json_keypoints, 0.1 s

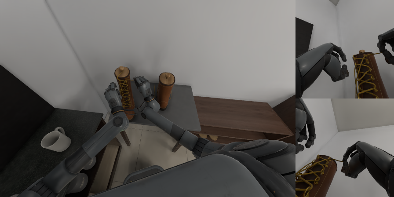R 623 -76 238, 89 40 21, -18 -11 98, 0, tips 18 41 107, 24 51 109, 6 45 65, -13 42 58. L 593 50 219, 97 -8 -23, -25 -34 -91, 1, tips 17 -33 107, 25 -59 109, 6 -44 75, -13 -40 66. Base. Camera 125 -21 629, 62 -17 -76, -27 -96 0
{"right": {"points": [515.5, -123.2, 213.6, 624.6, -74.6, 228.6, 621.1, -76.8, 248.2], "thumb": [17.5, 40.7, 107.3], "index": [24.3, 50.7, 108.8], "middle": [5.6, 44.8, 65.1], "ring": [-13.4, 42.0, 58.1]}, "left": {"points": [476.7, 60.1, 246.8, 590.3, 46.6, 209.1, 595.6, 53.9, 228.6], "thumb": [17.1, -33.4, 107.3], "index": [25.0, -58.9, 108.9], "middle": [5.6, -43.7, 75.0], "ring": [-13.1, -39.9, 66.4]}, "base": [0.0, 0.0, 0.000]}

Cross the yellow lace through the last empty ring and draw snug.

{"right": {"points": [515.5, -123.0, 213.6, 624.7, -74.5, 228.6, 621.1, -76.6, 248.1], "thumb": [17.5, 44.6, 105.0], "index": [23.4, 46.6, 106.3], "middle": [5.6, 44.9, 65.1], "ring": [-13.2, 41.3, 58.5]}, "left": {"points": [485.3, 74.5, 248.4, 593.7, 47.0, 203.7, 601.3, 55.7, 221.7], "thumb": [17.1, -32.6, 107.5], "index": [25.1, -58.8, 109.0], "middle": [5.6, -43.7, 75.1], "ring": [-13.3, -39.9, 66.5]}}
